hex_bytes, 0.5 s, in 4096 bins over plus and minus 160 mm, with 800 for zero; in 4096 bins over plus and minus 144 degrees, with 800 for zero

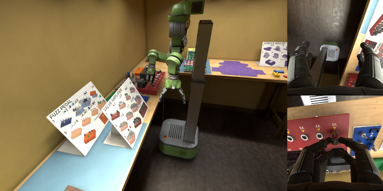R 33 606 1243, -11 99 5, -37 0 -93, 15, tips 19 -15 146, 18 16 146, -18 6 143, -18 -7 143. L 157 519 798, 0 100 0, -98 0 18, 126, tips 18 74 147, 18 -74 147, -18 -74 147, -18 74 147. Base. Camera 722, -2 51 86, 100 4 0

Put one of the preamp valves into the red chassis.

8007E17FE80E80086DFF0800800800800800800800800800800800800800800800800800800000800800800800800800800800800800800800800800800
